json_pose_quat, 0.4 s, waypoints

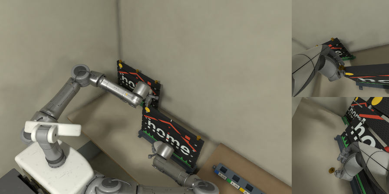R 551 -196 76, 0 0 -100, 71 70 0, 34, tips 14 26 134, 25 76 135, 7 75 135, -11 43 71. L 692 -24 329, 0 0 -100, -94 -34 0, 12, tips 16 -36 133, 25 -64 135, 6 -63 134, -11 -43 65. Base. Camera -131 -519 1270, 62 39 -68, 56 -83 4
{"right": {"position": [0.551, -0.196, 0.076], "rotation": [0.000, -0.387, -0.922, -0.001], "gripper": 0.034, "thumb": [0.014, 0.026, 0.134], "index": [0.025, 0.076, 0.135], "middle": [0.007, 0.075, 0.135], "ring": [-0.011, 0.043, 0.071]}, "left": {"position": [0.692, -0.024, 0.329], "rotation": [0.001, 0.820, -0.573, 0.001], "gripper": 0.012, "thumb": [0.016, -0.036, 0.133], "index": [0.025, -0.064, 0.135], "middle": [0.006, -0.063, 0.134], "ring": [-0.011, -0.043, 0.065]}, "base": [0.000, 0.000, 0.000]}

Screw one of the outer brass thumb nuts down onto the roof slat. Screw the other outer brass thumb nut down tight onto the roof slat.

{"right": {"rotation": [0.000, -0.389, -0.921, -0.002], "thumb": [0.015, 0.026, 0.134], "ring": [-0.011, 0.044, 0.071]}, "left": {"position": [0.693, -0.025, 0.329], "rotation": [0.001, 0.789, -0.614, 0.000], "gripper": 0.000, "thumb": [0.019, -0.067, 0.120], "index": [0.022, -0.048, 0.129], "middle": [0.005, -0.049, 0.128], "ring": [-0.011, -0.045, 0.061]}, "base": [0.000, 0.000, -0.001]}
